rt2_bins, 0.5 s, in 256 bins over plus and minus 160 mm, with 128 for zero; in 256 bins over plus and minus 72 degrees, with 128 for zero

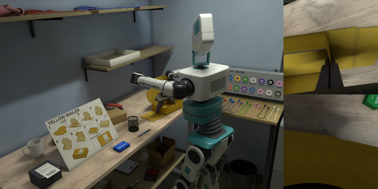R 463 -191 36, 1 -23 -97, 4 -97 23, 25. L 445 32 28, 42 1 -91, -4 100 0, 2. Base. Camera -863 1316 850, 71 -61 -35, -66 -75 -5

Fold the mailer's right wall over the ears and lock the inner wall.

0 128 128 127 123 127 129 255 128 128 128 128 128 128 255 128 128 128
